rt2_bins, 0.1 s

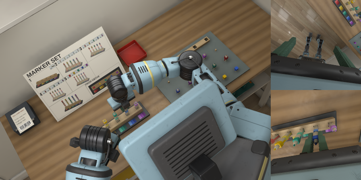R 568 -235 118, 0 -1 -100, -49 -87 0, 15. L 423 54 423, 0 0 -100, 0 -100 0, 110. Base. Camera 92 228 1481, 30 -36 -88, -89 -43 -13

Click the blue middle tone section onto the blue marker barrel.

0 128 128 125 128 128 128 255 128 128 128 128 128 128 0 128 128 128
